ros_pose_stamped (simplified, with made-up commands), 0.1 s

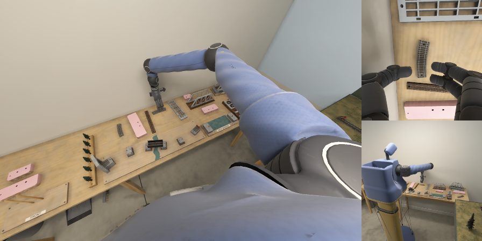R 907 -115 74, 1 1 -100, -99 -10 -1, 39, tips 0 -32 159, 15 30 160, -15 30 160. Base. Head -21 52. Camera 129 -33 837, 57 -22 -79, -36 -93 0
pose: {position: {x: 0.9074, y: -0.1152, z: 0.0738}, orientation: {x: -0.742, y: 0.670, z: 0.000, w: 0.006}}
gripper: {position: 0.0394}
thumb: {thumb_x: 0.0000, thumb_y: -0.0318, thumb_z: 0.1588}
index: {index_x: 0.0152, index_y: 0.0302, index_z: 0.1598}
middle: {middle_x: -0.0152, middle_y: 0.0302, middle_z: 0.1599}
base: {forward: 0.0000, left: 0.0000, turn_left: 0.000}
head: {pan: -0.366, tilt: 0.910}

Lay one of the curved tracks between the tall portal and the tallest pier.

pose: {position: {x: 0.9080, y: -0.1145, z: 0.0696}, orientation: {x: -0.742, y: 0.670, z: 0.000, w: 0.006}}
gripper: {position: 0.0399}
thumb: {thumb_x: 0.0000, thumb_y: -0.0317, thumb_z: 0.1583}
index: {index_x: 0.0152, index_y: 0.0311, index_z: 0.1600}
middle: {middle_x: -0.0152, middle_y: 0.0311, middle_z: 0.1601}
head: {pan: -0.365, tilt: 0.910}
